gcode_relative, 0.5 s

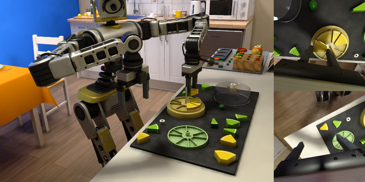R 400 -251 1013, 0 0 -100, 0 100 0, 110. L 395 142 926, 0 0 -100, 7 -100 0, 48. Base. Camera 984 -874 1411, -62 68 -39, 75 66 -5

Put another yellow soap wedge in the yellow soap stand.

T2 G91 G1 X-2.9 Y-0.9 Z-18.3 A0.0 B0.0 C0.0 S37.7
